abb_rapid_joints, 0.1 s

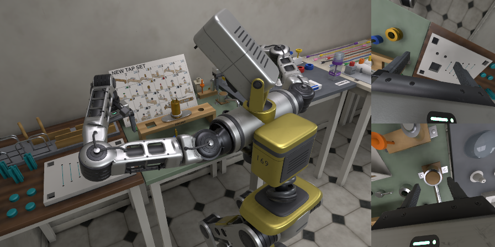R joints 104 39 -108 65 -76 87 -145, 559 -296 877, 0 0 -100, -19 -98 0, 68. L joints 136 76 -114 108 107 -107 32, 360 380 980, 0 0 -100, 0 100 0, 110. Torso joints 287. Base. Camera -442 565 1535, 71 -42 -56, -56 -83 -8
T_ROB_R: MoveAbsJ [104.5,38.9,-108.0,64.8,-76.2,86.8,-145.4], vmax, fine, tool0;
T_ROB_R: g_MoveTo 67.6;
T_ROB_L: MoveAbsJ [136.1,76.2,-113.7,107.6,106.6,-107.0,31.8], vmax, fine, tool0;
T_ROB_L: g_MoveTo 110.0;
Set_torso [286.9];
Set_base [0.0,0.0,0.0];

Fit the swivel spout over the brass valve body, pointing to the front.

T_ROB_R: MoveAbsJ [101.6,38.8,-108.4,65.0,-77.3,84.1,-145.5], vmax, fine, tool0;
Set_base [-0.1,0.0,0.0];
